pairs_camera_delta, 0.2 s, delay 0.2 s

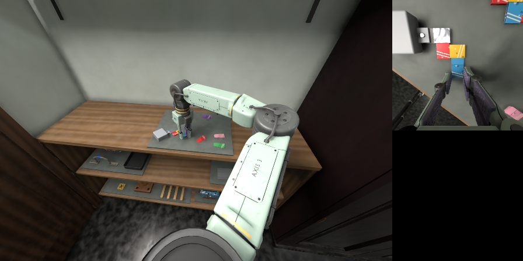R -60 21 725, 0 75 66, 79 -41 46, 24. Camera 526, 0 -75 -67

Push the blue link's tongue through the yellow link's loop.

position x=-6 y=-5 z=+6 rotation rx=+0.1 ry=+0.0 rz=+0.0 grip=-2
